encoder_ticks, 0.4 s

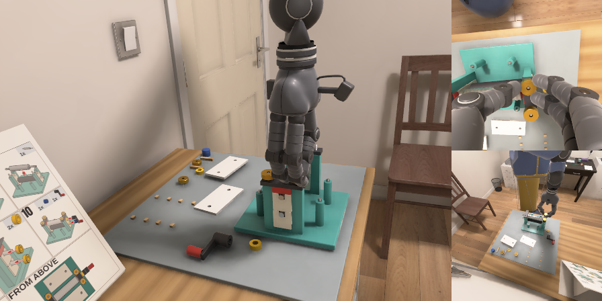R joints 108 16 -111 106 -70 12 120, 699 42 147, 0 0 -100, 52 85 0, 15, tips 0 -20 177, 15 18 178, -15 17 178. Torso joints 715. Camera 778 612 429, 7 -92 -38, -100 -4 -8
3282,2228,782,3253,1255,2190,3419,15,0,-20,177,15,18,178,-15,17,178,715

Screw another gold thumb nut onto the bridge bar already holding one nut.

3264,2232,804,3249,1233,2182,3662,0,0,-7,172,15,8,175,-15,10,175,716
